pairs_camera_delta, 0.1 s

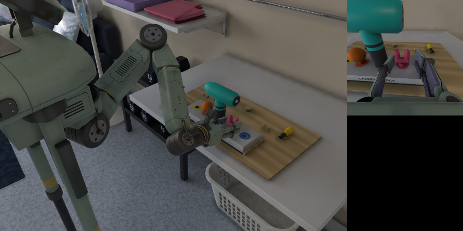R 198 31 1041, 72 -20 67, 68 41 -61, 51. Base. Camera 738, -5 -81 -59

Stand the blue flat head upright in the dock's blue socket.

position x=+18 y=-8 z=-27 rotation rx=-4.9 ry=-4.5 rz=+4.8 grip=+6 | base forward=+0 left=+0 turn_left=+0.0
